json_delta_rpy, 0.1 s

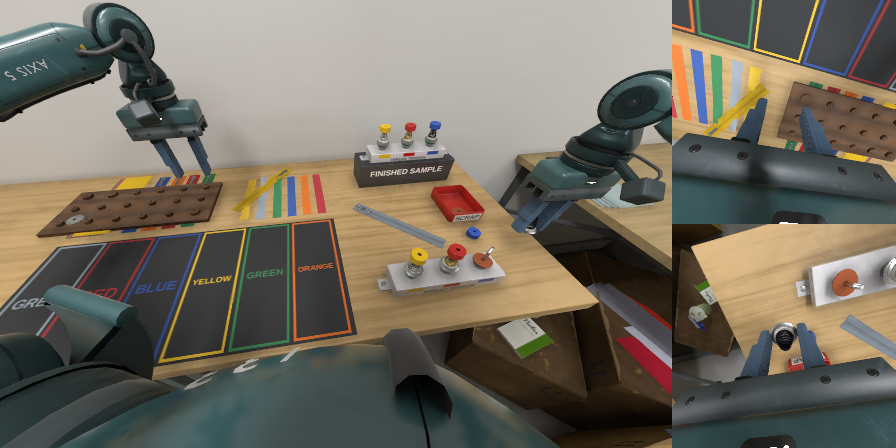R 485 -252 90, -4 5 -100, -40 91 6, 33. L 417 404 142, 1 -1 -100, -42 91 -1, 43. Base. Head 15 45. Camera 108 21 383, 68 18 -71, 26 -97 0

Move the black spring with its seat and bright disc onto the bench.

{"right": {"position": {"x": 0.7, "y": -0.4, "z": -14.7}, "grip": 0.00}}
